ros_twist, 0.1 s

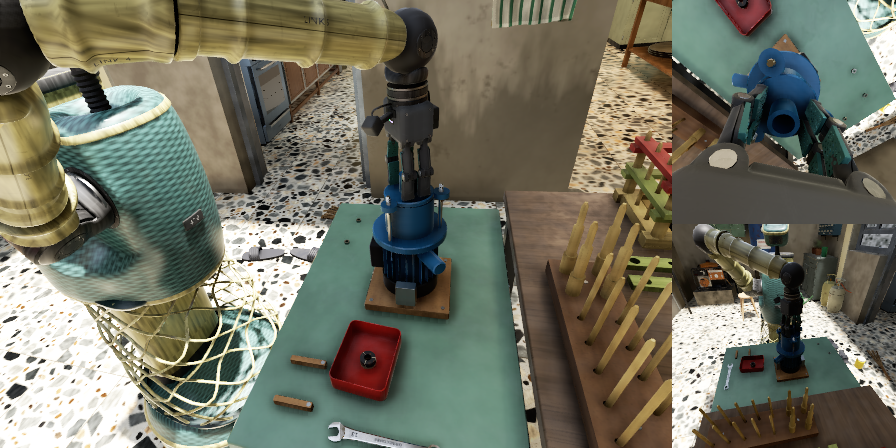R 715 80 265, -1 0 -100, -65 76 0, 52. Camera 891 -493 597, -42 71 -57, 89 43 -13

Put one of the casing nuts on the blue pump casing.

twist: {linear: {x: 0.000, y: 0.000, z: 0.000}, angular: {x: 0.00, y: 0.00, z: 0.00}}
gripper: {position: 0.052}
